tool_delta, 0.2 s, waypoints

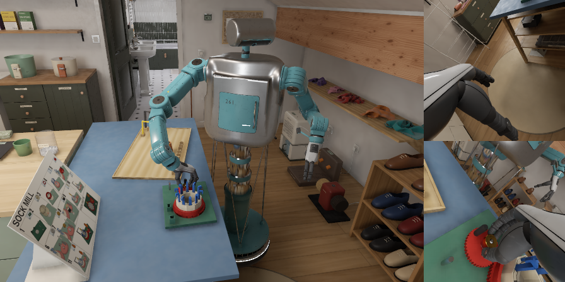R -104 739 1014, 0 100 -1, 90 0 44, 28, tips 15 24 124, 24 67 125, 7 67 125. L 455 704 1093, 2 99 15, 29 -14 94, 96, tips 15 12 123, 21 -106 124, 4 -106 125. Base. Camera 794, 1 45 89, 100 -1 0

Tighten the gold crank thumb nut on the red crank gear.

R500500500501501467498t501502500i500499500m500499501 L500500500 B500500500
